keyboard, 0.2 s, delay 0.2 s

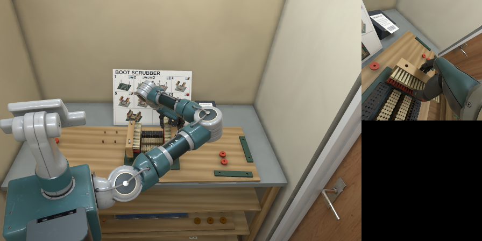R 12 822 938, 1 100 -3, 100 -1 7, 55, tips 15 12 124, 24 82 125, 7 82 125, -10 43 56, -22 42 51. Base. Camera 996, 5 64 77, 100 -7 0

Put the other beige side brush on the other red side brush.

> f16 x15 thumb 0 -1 0
